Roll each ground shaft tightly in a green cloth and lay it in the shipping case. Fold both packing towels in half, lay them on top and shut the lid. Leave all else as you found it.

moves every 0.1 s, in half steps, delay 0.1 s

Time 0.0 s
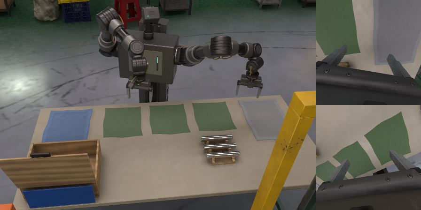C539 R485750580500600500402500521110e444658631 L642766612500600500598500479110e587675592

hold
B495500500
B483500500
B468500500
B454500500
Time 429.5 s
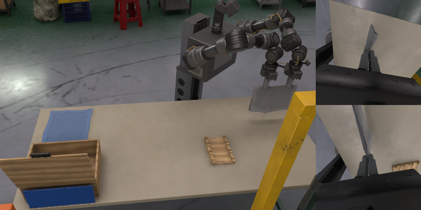C539 R665751611500600500510500401004e605668593 L699751615500600500510500401004e693675679

hold
hold
hold
hold
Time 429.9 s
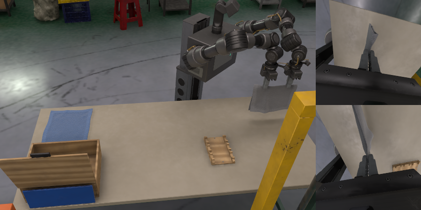C539 R665751611500600500510500401004e605668593 L699750615500600500510500401004e693675679

hold
hold
hold
hold
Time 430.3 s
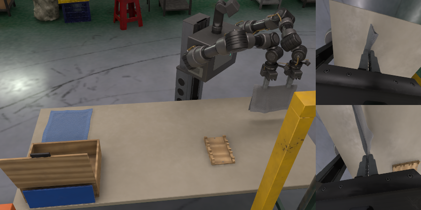C539 R665751611500600500510500401004e605668593 L699751615500600500510500401004e693675679

R496500500500498500500 L498500504500496500500
R493500500500494500500 L493500507500494500500
R489498498500488500500 L487500513500488500500
R483498496500484500500 L482498516500484500500
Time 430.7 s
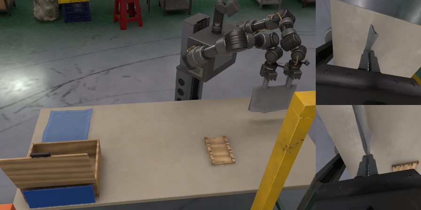C539 R664751611500600500513500401004e605668593 L698751616500600500513500401004e693675680

R479498497500478500500 L475498521500478500500e513488520
R476500496500474500500 L468498525500474500500
R472500494500470500500 L462498529500470500500e512486523
R472498494500468500500 L460498530500468500500e511484524
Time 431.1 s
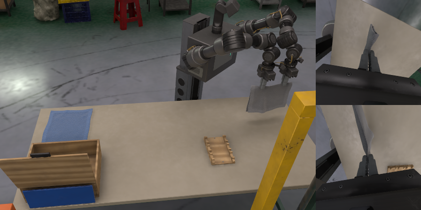C539 R660751610500600500528500404004e601667591 L693750620500600500528500404004e696673683

R472498494500466500500 L458500531500466500500e510486520
R472500494500466500500 L458500531500466500500
R475500495500466500500 L456500531501466502500
R478500495500466500500 L454500529501468502500e503492512
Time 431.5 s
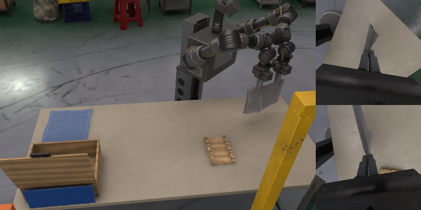C539 R654751609500600500549500413004e596666589 L685750626501600500549499413004e698670687

R478498495500466500500 L453500527500466500500e495486515
R477498498500468500500 L452498528500466500500e495488510
R476498499500468500500 L452498528500466500500e502494506
R478500500500466500500 L451498527501468502500e501498502
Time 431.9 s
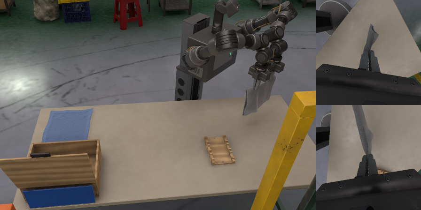C539 R650750608500600500568500426004e592666588 L675750632501600500568499426004e699669690

R483500499500468500500 L454500525501468502500
R485500498500470500500 L457500522501470502500
R486498500500476500500 L462500519500474500500
R489500502500480500500 L469500515500480500500
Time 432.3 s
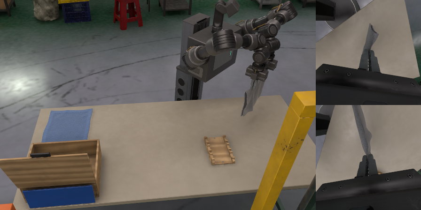C539 R646750608500600500582500442004e588665587 L666750637500600500581500442004e699668690

R492500503500484500500 L478500510500484500500
R496500500500488500500 L485500507501490502500
L490500504501494502500
hold
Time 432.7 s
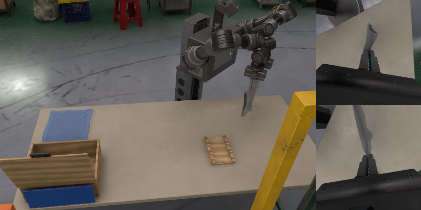C539 R645750608500600500587500450004e587665586 L662750638500600500586500450004e698669689

hold
hold
hold
B499500504
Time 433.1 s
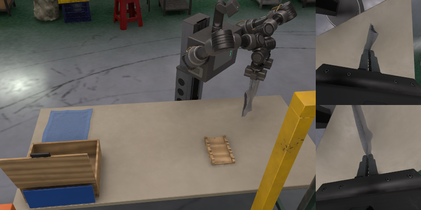C539 R645750608500600500587500450004e587665586 L662750638500600500587500450004e698669689

B497500512
B495500524
R500498504 L502498503 B493500535
R500498504498498501500 L503498505500498500500 B490500544
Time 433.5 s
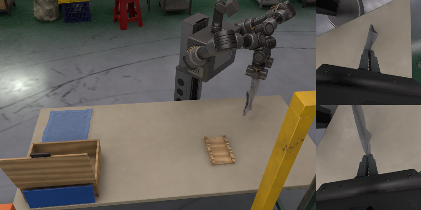C539 R648751611500600500589500455004e590665587 L664750643500600500589500454004e698669693

R502498503e503492508 B488499552
Re500494507 L499500503 B487499560
B486499566
B484499572
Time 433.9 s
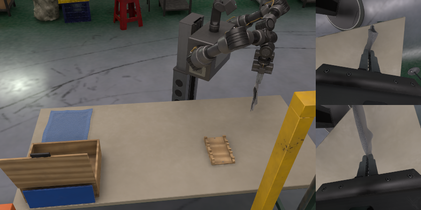C539 R660750626500600500595500470004e606664592 L670750659500600500595500470004e696669713

R501500502 B482499577
L499498503 B482499579
B482499579
B482499581
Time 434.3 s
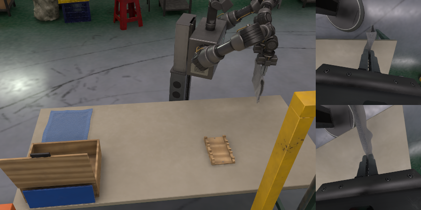C539 R672750648500600500600500493004e626664602 L674750683500600500600500493004e687669740

B483499578
B484499576
B484499571
B485499564
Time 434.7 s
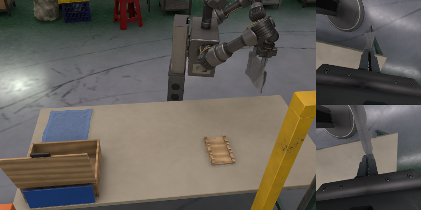C539 R678750673500600500599500516004e645664618 L673750707500600500599500516004e671669766

B487499557
R498500497 B489499550
L501500497 B491499540
R501500497 B493499530
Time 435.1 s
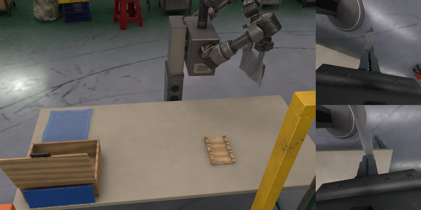C539 R679750691500600500595500532004e656664632 L668750724500600500595500532004e655669783

B496499520
B498500509
R501500497 L501500497 B497500502
B491500499
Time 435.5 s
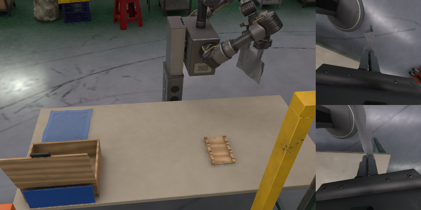C539 R678750696500600500593500537004e659664637 L666750728500600500593500537004e649669788

B483500499
B474500499
R493496500 B466500499
B459500499
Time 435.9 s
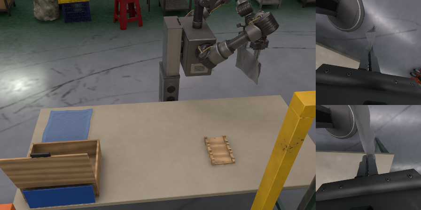C539 R670751694500600500593500537004e652664636 L658750727499600500593501537004e642669787

B453500499
B447500499
R497500499500500500500 B441500499
L496498500 B437500499
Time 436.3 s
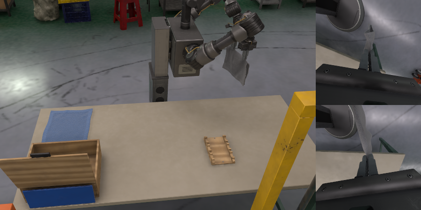C539 R649751691500600500593500537004e633664633 L637751724499600500593501537004e622669784

R494496499 B435500499
B431500499
B430500499
B428500499
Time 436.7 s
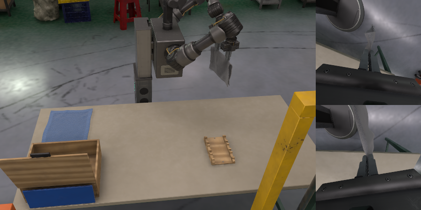C539 R620751687500600500593500536004e604664629 L608750720500600500593500537004e594669780

B430500499
B431500499
B434500499
B437500499
